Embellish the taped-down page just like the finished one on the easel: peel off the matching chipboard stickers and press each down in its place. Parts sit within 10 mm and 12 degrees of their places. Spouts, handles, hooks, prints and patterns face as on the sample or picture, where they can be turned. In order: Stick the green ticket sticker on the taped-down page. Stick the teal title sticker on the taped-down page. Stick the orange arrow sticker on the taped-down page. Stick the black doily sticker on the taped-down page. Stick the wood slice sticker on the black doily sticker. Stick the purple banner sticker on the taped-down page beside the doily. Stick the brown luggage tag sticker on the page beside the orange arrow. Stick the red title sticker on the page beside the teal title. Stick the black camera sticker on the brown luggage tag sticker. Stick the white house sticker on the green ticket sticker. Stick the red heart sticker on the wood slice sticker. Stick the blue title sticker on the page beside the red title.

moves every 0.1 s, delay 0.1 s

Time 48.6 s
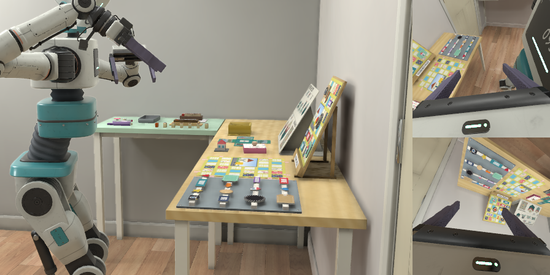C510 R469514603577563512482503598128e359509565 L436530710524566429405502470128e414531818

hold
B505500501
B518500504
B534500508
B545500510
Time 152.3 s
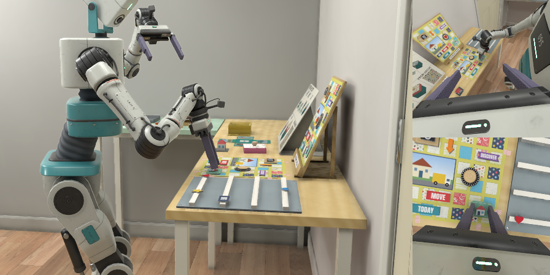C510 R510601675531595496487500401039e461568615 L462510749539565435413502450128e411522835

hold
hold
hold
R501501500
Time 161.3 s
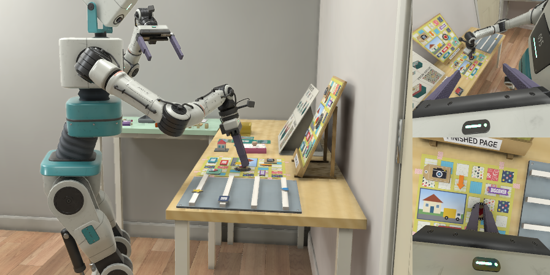C510 R537603683532595496486500401013e476553623 L461510749539565435413503450128e410522835

R499504500
R500497499
R500491494500500500500
R498486486500500498540
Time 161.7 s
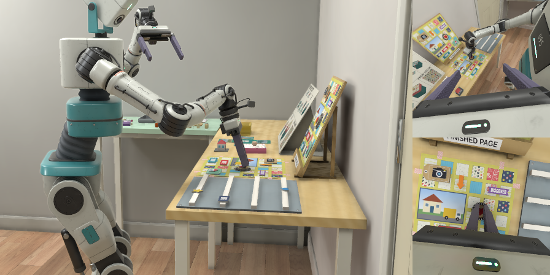C510 R537603683531595496486500401013e477553623 L462510749539566435413502450128e410523835

R495486474499500497540
R492488464499500496540e489494464
R490490455499500495540
R489492449499500494522
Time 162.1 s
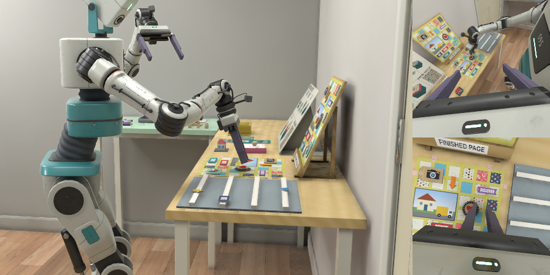C510 R535597672535593495486500401038e474551613 L462510749539565435413502450128e411523835

R489494447499500494500
R489495447499500494500
R489496447499500494500
R489497446499500494500
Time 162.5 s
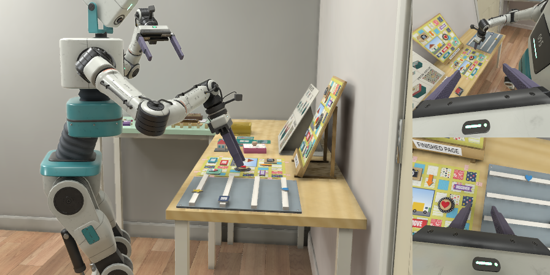C510 R530594650544590494486500401060e461547591 L462510749539565435413502450128e411523835

R489499446499501493500
R489500446499501493500
R489500446499500494500
R489500446499500494500
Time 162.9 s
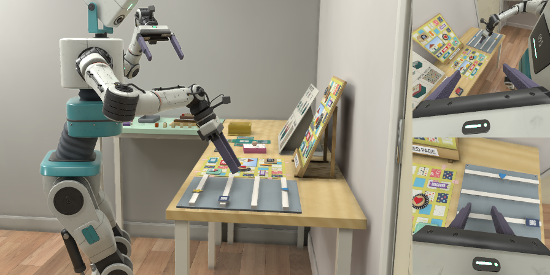C510 R525593626553584492486500401060e442533573 L462510749539565435413502450128e411523835

R489501447499500493500
R489502447499500493500
R489503448499500494500e477454500
R489504451499500495500
